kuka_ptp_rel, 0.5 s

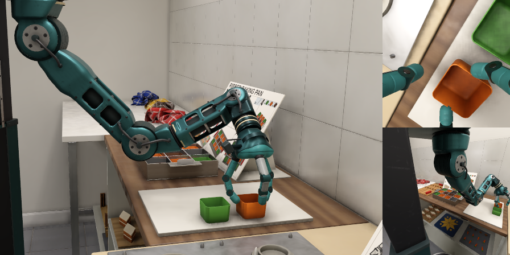R joints -13 37 83 -54 -97 -122, 603 -11 63, 11 -23 -97, -42 87 -26, 66, tips 0 -40 152, 37 21 152, -36 21 152. Torso joints 644. Base. Camera 608 -1002 424, -16 97 -20, 99 16 2

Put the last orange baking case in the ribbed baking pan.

PTP_REL {A1 -8.42, A2 -1.01, A3 16.21, A4 0.47, A5 -5.18, A6 -15.59}
GRIP(67.5)
SET_thumb({thumb_x 0.0, thumb_y 0.4, thumb_z 0.5})
SET_index({index_x 0.4, index_y 0.1, index_z 0.5})
SET_middle({middle_x -0.4, middle_y 0.1, middle_z 0.5})
